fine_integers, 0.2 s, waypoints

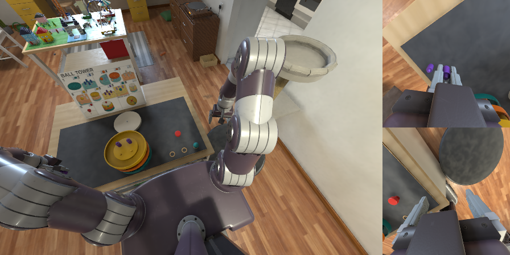R 345 -316 922, 0 0 -100, -41 -91 0, 94. L 367 526 870, 1 1 -100, 76 -65 0, 19. Base. Camera 5 -22 1569, 48 -17 -86, -34 -94 0
34469,-31560,92169,30711,-6531,-17,9400,36732,52615,87003,-28482,-13075,-197,1882,0,0,0

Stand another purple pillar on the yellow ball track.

34475,-31545,92182,30730,-6530,-17,9400,36322,47547,88726,-29119,-11948,20,0,6,-5,2
